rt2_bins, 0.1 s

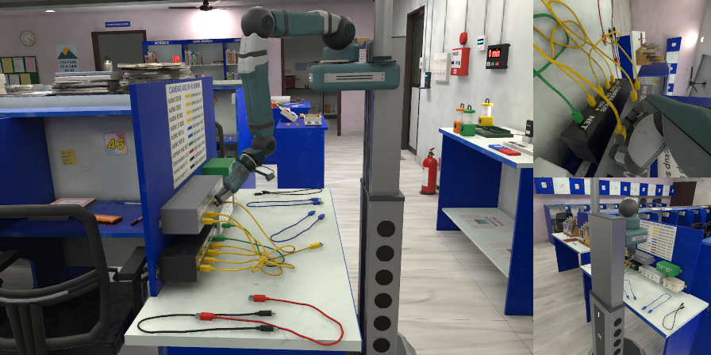R 440 331 153, 68 -5 -74, 9 100 1, 3, tips 18 34 106, 18 60 108, 6 45 63. Base. Camera 169 1575 546, 9 -97 -24, -100 -9 -3

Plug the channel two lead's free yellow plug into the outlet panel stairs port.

0 128 128 128 128 128 128 255 128 128 128 128 128 128 128 128 128 128 128 128
